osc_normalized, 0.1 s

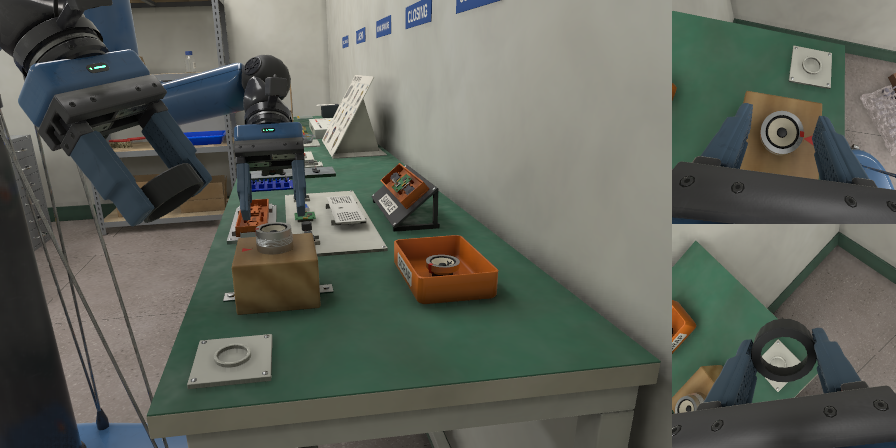R 571 -77 210, 58 14 -80, 7 -99 -12, 56. L 489 145 128, 45 -54 -71, -77 -64 0, 62. Camera 916 -328 305, -54 78 -31, 83 56 -4

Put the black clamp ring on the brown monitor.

[-0.039, 0.112, -0.040, -0.049, 0.074, 0.057, 0.11, -0.033, 0.117, 0.047, 0.001, 0.009, 0.057, -0.33]
